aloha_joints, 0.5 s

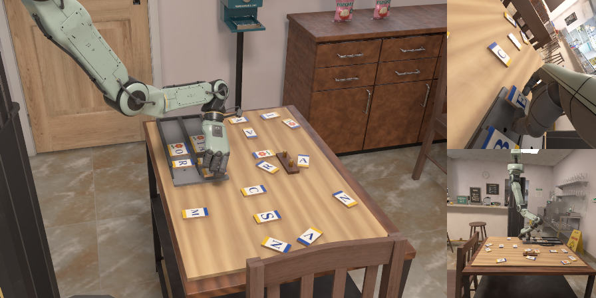R joints -42 24 57 -29 -111 111, 463 220 41, -24 -10 -97, 23 -97 4, 18, tips 22 30 129, 23 82 131, 8 53 78, -14 51 69. Torso joints 796. Base. Camera 470 -1107 944, 2 85 -52, 100 -1 1
[-0.740, 0.419, 0.990, -0.507, -1.938, 1.936, 0.16, 0.022, 0.030, 0.129, 0.023, 0.082, 0.131, 0.008, 0.053, 0.078, -0.014, 0.051, 0.069, 0.796, 0.000, 0.000, 0.000]

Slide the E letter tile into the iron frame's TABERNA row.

[-0.770, 0.462, 0.872, -0.479, -1.885, 2.002, 0.13, 0.022, 0.031, 0.128, 0.024, 0.078, 0.129, 0.008, 0.053, 0.078, -0.014, 0.050, 0.070, 0.796, 0.000, 0.000, 0.000]
